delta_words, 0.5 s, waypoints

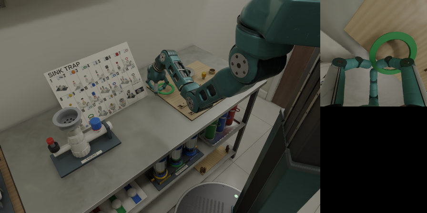R -30 750 931, 0 100 0, 83 0 -56, 14, tips 0 -15 135, 13 8 136, -13 7 136. Base. Camera 783, -1 68 73, 100 2 0

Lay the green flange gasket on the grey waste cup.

R left 110 up 87 near 129 ccw 19 close 14t500502498i494497497m505497497 B500500500
